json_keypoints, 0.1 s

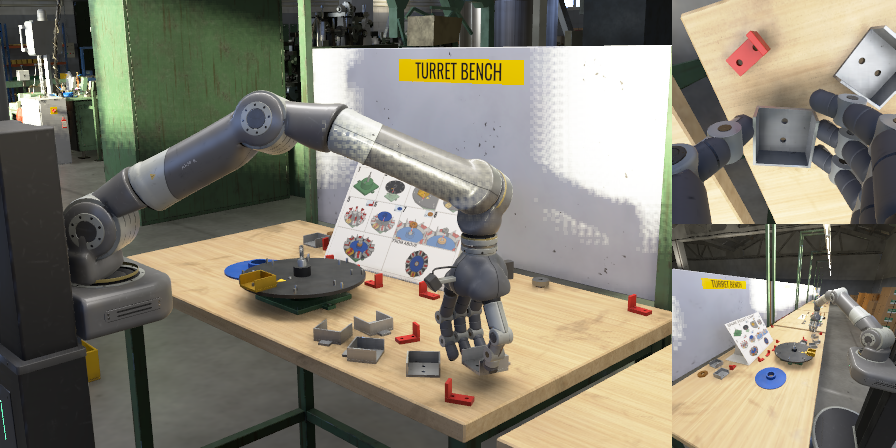R 436 -612 922, 0 0 -100, 31 95 0, 55, tips 0 -39 175, 30 31 177, 0 39 178, -30 39 178. Base. Camera -564 -1423 1450, 63 74 -23, 76 -65 -3
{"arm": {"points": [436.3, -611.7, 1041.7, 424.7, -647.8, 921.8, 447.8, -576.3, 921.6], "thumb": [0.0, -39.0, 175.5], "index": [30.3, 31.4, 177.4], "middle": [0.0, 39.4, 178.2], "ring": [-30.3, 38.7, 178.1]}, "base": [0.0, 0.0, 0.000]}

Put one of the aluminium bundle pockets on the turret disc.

{"arm": {"points": [434.8, -575.5, 1065.6, 427.4, -605.0, 945.7, 442.4, -546.7, 945.5], "thumb": [0.0, -28.3, 173.5], "index": [30.3, 31.1, 177.5], "middle": [0.0, 30.8, 177.0], "ring": [-30.3, 31.3, 176.9]}, "base": [0.1, 0.0, 0.000]}
